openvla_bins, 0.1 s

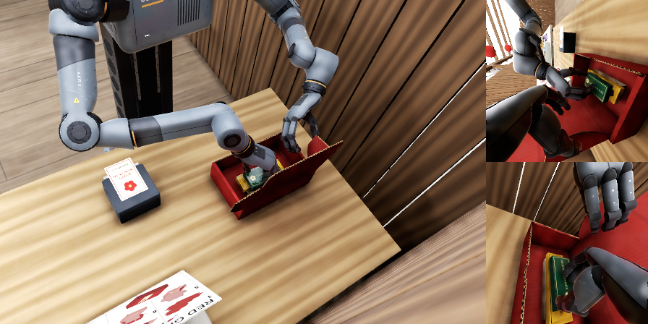R 42 24 1161, -14 52 84, 99 12 9, 35, tips 16 20 123, 26 72 124, 6 72 124, -15 73 121. L 168 -52 1103, 26 94 23, 88 -33 34, 59, tips 16 -9 123, 27 -84 125, 6 -85 124, -16 -85 121. Base. Camera 1055, 14 -52 -84

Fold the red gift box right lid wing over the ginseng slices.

128 128 128 128 128 128 84 128 128 128 128 128 128 128 128 128 128 128 128 128 128 128 128 128 128 158 128 128 128 128 128 128 128 128 128 128 128 128 128 128 128
